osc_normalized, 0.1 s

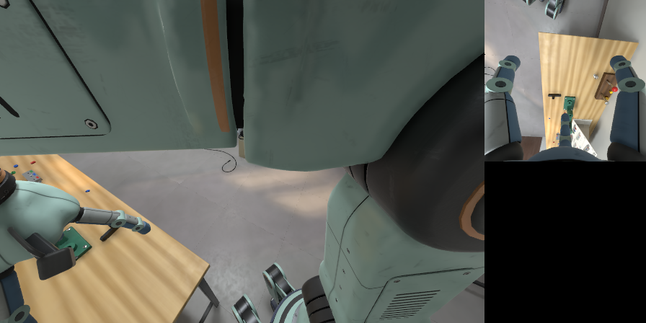R 255 308 370, 0 0 -100, 0 100 0, 142, tips 0 -82 147, 71 41 147, -71 41 147. Base. Head -35 42. Camera 52 162 640, 60 -43 -67, -58 -82 0

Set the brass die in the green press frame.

[0.000, 0.000, 0.000, 0.000, 0.000, 0.000, -1.00, 0.000, 0.000, 0.000, 0.000, 0.000, 0.000, 0.000, 0.000, 0.000, 0.007, -0.004, 0.005, 0.000, 0.000]
